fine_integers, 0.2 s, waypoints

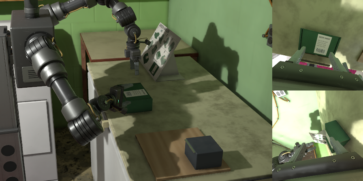R 464 -161 139, 80 59 -9, -12 1 -99, 80. L 543 22 188, 7 0 -100, -1 -100 0, 80. Base. Camera 43 -1754 870, 25 88 -40, 96 -27 1
46394,-16092,13855,-14908,8207,-6488,8004,54312,2213,18781,-31363,164,-1120,7968,0,0,0

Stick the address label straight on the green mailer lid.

done
